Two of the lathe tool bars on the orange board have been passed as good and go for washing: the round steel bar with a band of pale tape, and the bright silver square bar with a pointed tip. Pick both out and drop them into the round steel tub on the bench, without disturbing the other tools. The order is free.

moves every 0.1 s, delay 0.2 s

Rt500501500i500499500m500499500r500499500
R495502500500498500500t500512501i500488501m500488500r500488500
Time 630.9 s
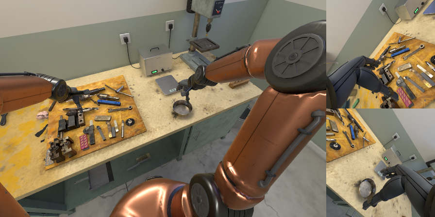C551 R526620369500600501457499590081t513490603i518589604m503590605r489590602e558527289 L406615349500600500543500410080t513510603i518411604m503411605r489410602e431533259

R487507500501495500500t500511501i500486501
R477512500502491499500t500514501i500487501m500488500r500489500
R469517500503487499500t500512500i500489500m500488500r500489500
R462520500504484499500t500512500i500489500m500488500r500488500
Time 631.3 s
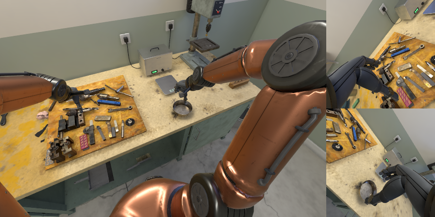C550 R524621369500600501454499589069t513498604i518579605m503581605r489581602e557528291 L406615349500600500543500410080t513510603i518411604m503411605r489410602e430533260

R460522500504483498500t500512500i500490500m500488500r500488500
R458522500504482498500t500511500i500490500m500489500r500489500
R458522500504482499500t500508499i500496499m500498499r500494500
R458522500504483499500t500502500i500496500m500495500r500495500
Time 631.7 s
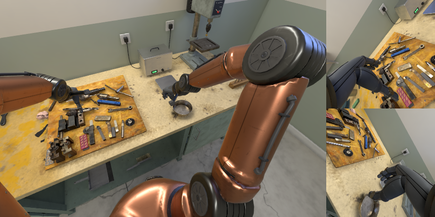C551 R506631369502600507433496574040t513513605i518565606m503566605r490566602e555532301 L406615349500600500543500410080t513510603i518411604m503411605r489410602e430533260

R458522500503483499500t500503499i500495499
R457522500504482499500t501514497i500489498m500494499
R458523499504482499500t500504499i500497499m500499499
R458523499504482499500t500498501i500503501m500501500
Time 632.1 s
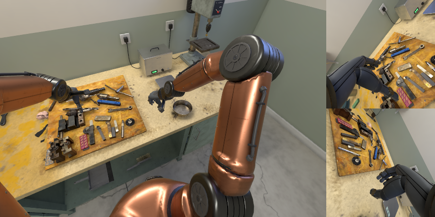C551 R488641369501599512416494554028t513519604i518558605m503560605r490560602e549541313 L406615349500600500543500410080t513510603i518411604m503411605r489410602e431533260

R459522500504482499500m500501501
R459522500504483499500i500504501
R458522500504483498500
R458522500504482498500
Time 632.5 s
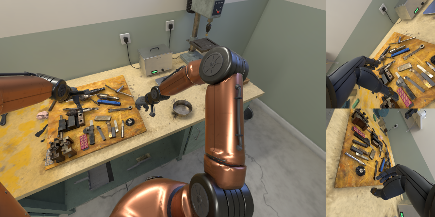C551 R472649369499598518406493532025t513521604i518558605m503560605r490560602e542552323 L406615349500600500543500410080t513510603i518411604m503411605r489410602e431533259

R458522500504482499500
R459523500504483499500
R459523500504483499500
R459522500504482499500 L500499499
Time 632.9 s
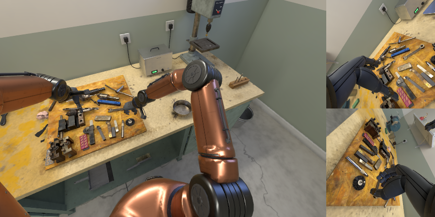C551 R452660370496597523400495503027t513519605i518559605m503559605r490560602e532566331 L406615349500600500543500410080t513510603i518411604m503411605r489410602e431533260

R459522500504482499500
R461520500504484499500
R465518500503486499500
R473514500502489499500
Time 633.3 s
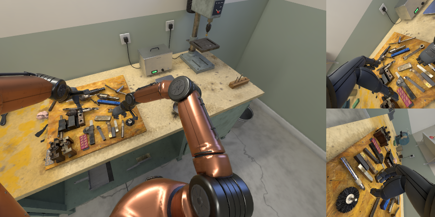C551 R434670370491596527403498477027t513519605i518559605m503559605r490560602e522585336 L406615349500600500543500410080t513510603i518411604m503411605r489410602e431532259

R482510499502492500500
R490505500502496500500
hold
R499500500500500500500
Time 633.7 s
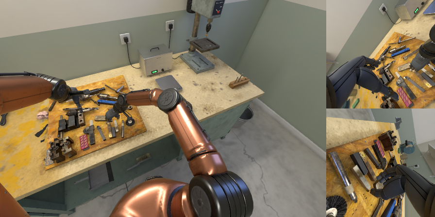C551 R424676370488595528407500463027t513519605i518559605m503559605r490560602e512598334 L406615349500600500543500410080t513510603i518411604m503411605r489410602e431532259

hold
hold
R502505500
R503513501500501500500
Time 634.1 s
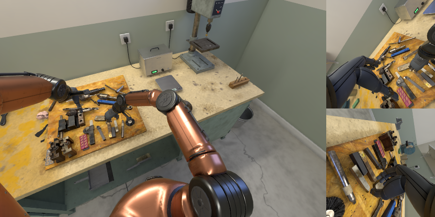C551 R423676370488595529407500462027t513519605i518559605m503559605r490560602e510600334 L406615349500600500543500410080t513510603i518411604m503411605r489410602e431533259

R502520502500502500500
R501523501
R501522500
R500518500
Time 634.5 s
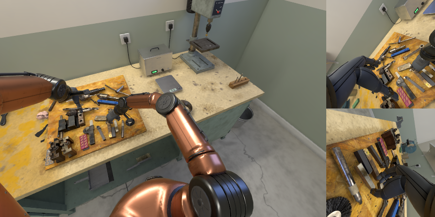C551 R424682371489595529407500464027t513519605i518559605m503559605r490560602e510603333 L406615349500600500543500410080t513510603i518411604m503411605r489410602e431533259

R500512500
hold
Rm500501500
hold
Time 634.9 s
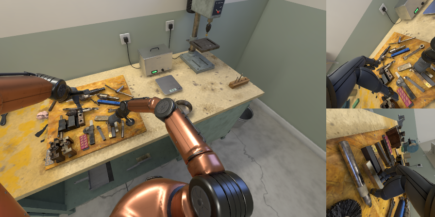C550 R424689371489595529407500464027t513519605i518559605m503559605r490560602e508610332 L406615349500600500543500410080t513510603i518411604m503411605r489410602e430533259

Rt500502500i500499500m500499500r500498500
Rt500506500i500495500m500495500r500495500
Rr500495500
Rt500505500m500495500r500494500
Rt500505500i500494500m500501500r500494500
Rt500505500i500494500r500494500
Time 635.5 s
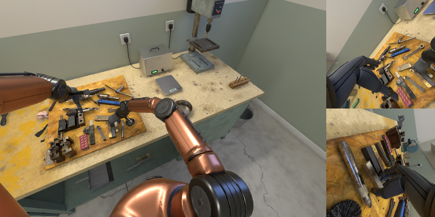C550 R424689371489595529407500464023t513522605i517558605m503557605r490557602e508610332 L406615349500600500543500410080t513510603i518411604m503411605r489410602e431533260

Rt500505500i500494500m500502500r500494500
Rt500500499i500493500r500500499
Rt500500499i500492499
Rt500507498i500495498m500498499r500497499
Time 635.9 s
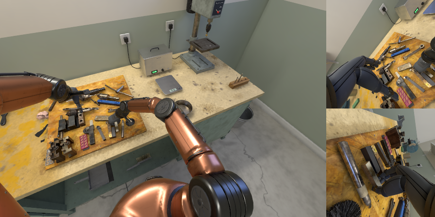C550 R423689371488595529407500464015t513527605i517554606m503556605r489551603e508610332 L406615349500600500543500410080t513510603i518411604m503411605r489410602e431533260

Rt501516496i500491497m500496499r500498499
Rt502523492i500488495m500494498
Rt502523491i500486495m500495498r501497499
Rr501497499
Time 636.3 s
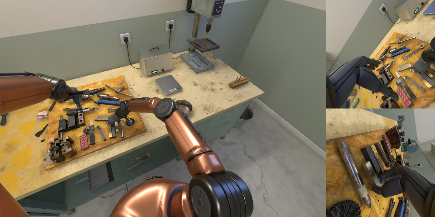C550 R423689371488595529407500464013t513528605i517552606m503555605r489550602e508610332 L406615349500600500543500410080t513510603i518411604m503411605r489410602e431533259

Ri499485494
R501499500
R501492500
R500483500t501518493i500486495m500497499r500498500
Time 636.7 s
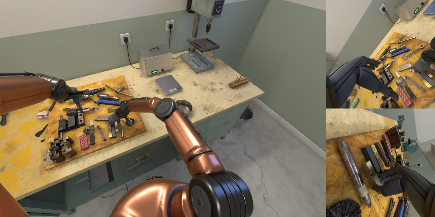C550 R424689371488595529407500464011t513530604i518553606m503553604r490550602e508610332 L406615349500600500543500410080t513510603i518411604m503411605r489410602e431533259

R500475499t501516494i501487496m500498499r500499500
R500474499
R500478500t501518493i500486495m500497499r500498499
R500486500t501520492i499485494m501496498
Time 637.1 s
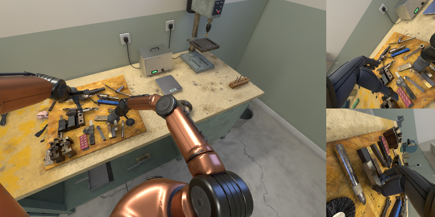C551 R424683371489595529407500464011t513530604i517553606m503553604r490550602e510604333 L406615349500600500543500410080t513510603i518411604m503411605r489410602e431532259

Ri498484494m501495498
hold
Rt502521492m500496499
hold
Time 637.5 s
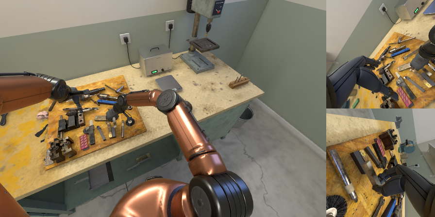C551 R424677371489595529407500464011t513530604i518553606m504553604r489550601e511600334 L406615349500600500543500410080t513510603i518411604m503411605r489410602e431532259

R506498501
R515496504500502500500
R526494508500504500500
R536492511500506500500
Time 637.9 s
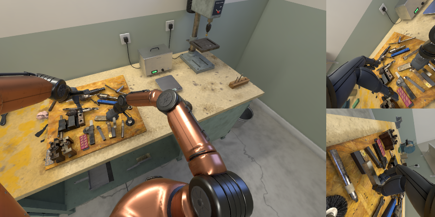C551 R425677371489595529407500464011t513530605i517553606m504553605r489549601e511599334 L406615349500600500543500410080t513510603i518411604m503411605r489410602e431532259

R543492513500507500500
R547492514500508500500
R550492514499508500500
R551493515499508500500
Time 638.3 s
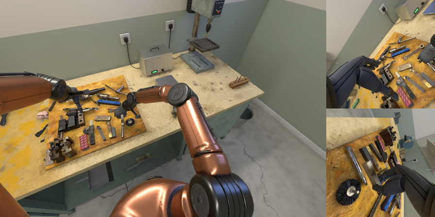C551 R436675375491595530405500470010t513530605i517553606m504553605r489549601e523593337 L406615349500600500543500410080t513510603i518411604m503411605r489410602e431533259

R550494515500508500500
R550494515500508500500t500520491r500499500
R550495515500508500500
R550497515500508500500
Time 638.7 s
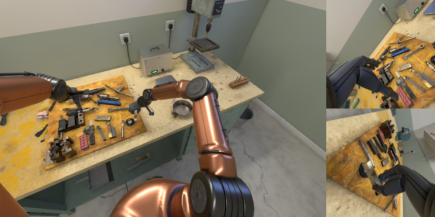C551 R460672382495595531401500483010t513530605i517553606m504553605r489549601e540587337 L406615349500600500543500410080t513510603i518411604m503411605r489410602e430532259

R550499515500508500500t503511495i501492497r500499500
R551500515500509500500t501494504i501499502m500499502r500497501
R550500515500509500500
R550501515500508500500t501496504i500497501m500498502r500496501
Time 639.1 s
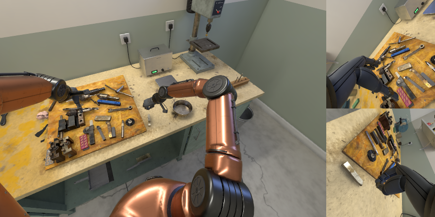C551 R482670389498595531400500495000t511541600i517546604m504550603r489548601e555584335 L406615349500600500543500410080t513510603i518411604m503411605r489410602e431533259

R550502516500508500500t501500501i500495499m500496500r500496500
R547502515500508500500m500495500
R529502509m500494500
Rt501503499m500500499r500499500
